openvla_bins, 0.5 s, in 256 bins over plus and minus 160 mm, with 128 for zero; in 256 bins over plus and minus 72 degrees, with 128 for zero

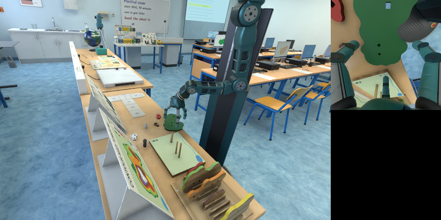R 66 62 1044, -8 91 40, 90 24 -37, 134, tips 0 -76 152, 65 38 153, -65 38 153. Base. Camera 1407, 7 -87 -49

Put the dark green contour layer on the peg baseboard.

123 131 130 138 117 120 232 128 128 128 128 128 128 128 128 128 128 128 128
